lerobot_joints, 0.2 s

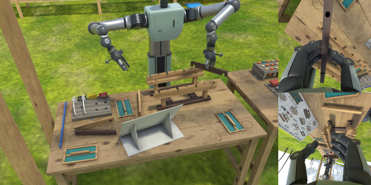R joints 134 95 -119 114 -75 24 -63, 453 -393 381, 28 50 -82, -95 7 -29, 34, tips 0 -26 145, 23 25 147, 0 25 146, -23 25 146. L joints 120 43 -123 116 -72 14 -71, 482 242 312, 0 3 -100, 65 -76 -2, 10, tips 0 14 144, 23 -13 146, 0 -13 146, -23 -13 146. Torso joints 827. Base. Camera 1969 -505 1251, -80 11 -59, 17 98 -6
{"right_j1.pos": 133.6, "right_j2.pos": 94.5, "right_j3.pos": -119.3, "right_j4.pos": 114.0, "right_j5.pos": -75.4, "right_j6.pos": 24.2, "right_j7.pos": -63.5, "right_grip.pos": 27, "right_thumb_x.pos": 0.0, "right_thumb_y.pos": -26.3, "right_thumb_z.pos": 144.7, "right_index_x.pos": 23.0, "right_index_y.pos": 24.9, "right_index_z.pos": 146.9, "right_middle_x.pos": 0.0, "right_middle_y.pos": 25.0, "right_middle_z.pos": 146.3, "right_ring_x.pos": -23.0, "right_ring_y.pos": 25.3, "right_ring_z.pos": 146.2, "left_j1.pos": 120.0, "left_j2.pos": 43.4, "left_j3.pos": -122.6, "left_j4.pos": 115.5, "left_j5.pos": -72.2, "left_j6.pos": 13.8, "left_j7.pos": -71.1, "left_grip.pos": 8, "left_thumb_x.pos": 0.0, "left_thumb_y.pos": 14.2, "left_thumb_z.pos": 144.5, "left_index_x.pos": 23.0, "left_index_y.pos": -13.4, "left_index_z.pos": 146.4, "left_middle_x.pos": 0.0, "left_middle_y.pos": -13.4, "left_middle_z.pos": 146.4, "left_ring_x.pos": -23.0, "left_ring_y.pos": -13.1, "left_ring_z.pos": 146.4, "t1.pos": 827.2, "forward.pos": 0.0, "left.pos": 0.0, "turn_left.pos": 0.0}

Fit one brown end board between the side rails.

{"right_j1.pos": 133.6, "right_j2.pos": 94.5, "right_j3.pos": -119.3, "right_j4.pos": 114.0, "right_j5.pos": -75.4, "right_j6.pos": 24.2, "right_j7.pos": -63.4, "right_grip.pos": 27, "right_thumb_x.pos": 0.0, "right_thumb_y.pos": -26.7, "right_thumb_z.pos": 144.8, "right_index_x.pos": 23.0, "right_index_y.pos": 24.8, "right_index_z.pos": 146.9, "right_middle_x.pos": 0.0, "right_middle_y.pos": 24.8, "right_middle_z.pos": 146.2, "right_ring_x.pos": -23.0, "right_ring_y.pos": 24.9, "right_ring_z.pos": 146.1, "left_j1.pos": 125.6, "left_j2.pos": 48.5, "left_j3.pos": -124.2, "left_j4.pos": 126.0, "left_j5.pos": -73.7, "left_j6.pos": 14.1, "left_j7.pos": -86.3, "left_grip.pos": 0, "left_thumb_x.pos": 0.0, "left_thumb_y.pos": -12.8, "left_thumb_z.pos": 129.5, "left_index_x.pos": 23.0, "left_index_y.pos": 3.3, "left_index_z.pos": 139.4, "left_middle_x.pos": 0.0, "left_middle_y.pos": 1.4, "left_middle_z.pos": 139.8, "left_ring_x.pos": -23.0, "left_ring_y.pos": 2.9, "left_ring_z.pos": 139.4, "t1.pos": 827.0, "forward.pos": 0.0, "left.pos": 0.0, "turn_left.pos": 0.0}
